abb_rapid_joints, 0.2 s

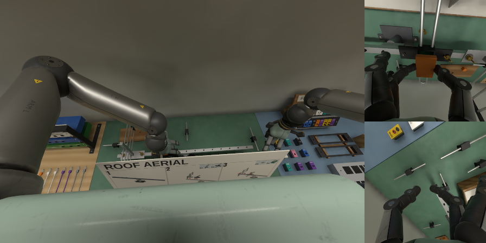R joints 93 79 -123 106 -60 -7 -43, 389 -475 184, 0 0 -100, -92 39 0, 18, tips 0 -19 145, 23 102 129, 0 17 147, -23 101 131. L joints 87 15 -124 122 -64 -32 103, 371 74 174, 21 0 -98, 1 100 0, 33, tips 0 26 144, 23 -78 145, 0 -24 146, -23 -77 145. Torso joints 935. Base. Camera 123 -6 847, 52 -3 -85, -7 -100 0
T_ROB_R: MoveAbsJ [92.7,79.0,-123.1,105.7,-60.4,-7.5,-42.7], vmax, fine, tool0;
T_ROB_R: g_MoveTo 18.3;
T_ROB_R: Set_thumb [0.0,-18.8,144.8];
T_ROB_R: Set_index [23.0,102.3,129.1];
T_ROB_R: Set_middle [0.0,17.2,146.7];
T_ROB_R: Set_ring [-23.0,100.6,131.0];
T_ROB_L: MoveAbsJ [86.8,15.3,-123.5,121.5,-64.3,-32.1,102.8], vmax, fine, tool0;
T_ROB_L: g_MoveTo 32.7;
T_ROB_L: Set_thumb [0.0,26.0,143.9];
T_ROB_L: Set_index [23.0,-78.2,145.0];
T_ROB_L: Set_middle [0.0,-24.4,146.0];
T_ROB_L: Set_ring [-23.0,-77.5,145.0];
Set_torso [935.1];
Set_base [0.0,0.0,0.0];

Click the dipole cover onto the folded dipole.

T_ROB_R: MoveAbsJ [92.7,79.0,-123.1,105.8,-60.4,-7.5,-42.7], vmax, fine, tool0;
T_ROB_R: g_MoveTo 18.6;
T_ROB_R: Set_thumb [0.0,-18.4,144.8];
T_ROB_R: Set_index [23.0,101.9,129.6];
T_ROB_R: Set_middle [0.0,17.1,146.6];
T_ROB_R: Set_ring [-23.0,103.2,128.4];
T_ROB_L: MoveAbsJ [86.3,15.2,-123.7,121.1,-64.1,-32.4,102.6], vmax, fine, tool0;
T_ROB_L: g_MoveTo 17.8;
T_ROB_L: Set_thumb [0.0,-6.5,128.6];
T_ROB_L: Set_index [23.0,-78.0,145.1];
T_ROB_L: Set_middle [0.0,23.6,118.0];
T_ROB_L: Set_ring [-23.0,-78.0,145.2];
